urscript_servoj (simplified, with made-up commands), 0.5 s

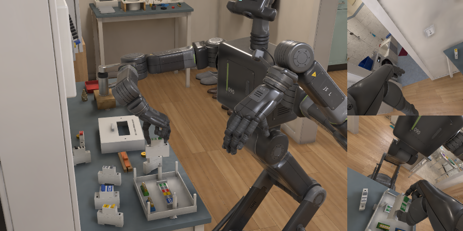R joints 85 21 -81 85 120 -98 -91, 386 -41 195, 1 -1 -100, -93 38 -1, 25, tips 15 19 124, 16 73 125, 6 45 63, -10 43 56, -22 42 51. L joints 96 75 -46 97 83 -103 19, 410 446 446, 0 0 -100, -100 0 0, 96, tips 15 12 123, 21 -106 124, 4 -106 125, -13 -107 122, -28 -104 102. Torso joints 316. Base. Camera 1054 1177 991, -46 -77 -45, -86 51 1
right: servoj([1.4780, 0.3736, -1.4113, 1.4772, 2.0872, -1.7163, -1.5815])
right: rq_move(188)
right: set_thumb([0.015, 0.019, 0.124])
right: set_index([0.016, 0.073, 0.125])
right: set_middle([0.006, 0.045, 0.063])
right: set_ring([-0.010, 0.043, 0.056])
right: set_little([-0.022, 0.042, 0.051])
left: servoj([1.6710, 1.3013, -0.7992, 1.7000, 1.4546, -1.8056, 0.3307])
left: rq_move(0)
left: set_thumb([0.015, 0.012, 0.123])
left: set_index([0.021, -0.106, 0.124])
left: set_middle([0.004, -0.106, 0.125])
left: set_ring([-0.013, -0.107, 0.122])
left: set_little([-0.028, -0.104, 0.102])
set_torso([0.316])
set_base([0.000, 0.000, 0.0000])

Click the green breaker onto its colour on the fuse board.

right: servoj([1.3556, 0.2852, -1.4973, 1.4080, 1.9716, -1.6618, -1.7440])
right: rq_move(227)
right: set_thumb([0.016, 0.036, 0.121])
right: set_index([0.017, 0.056, 0.121])
right: set_little([-0.021, 0.041, 0.051])
left: servoj([1.6744, 1.2987, -0.7985, 1.7002, 1.4543, -1.8096, 0.3329])
set_torso([0.315])
set_base([0.000, 0.000, 0.0004])
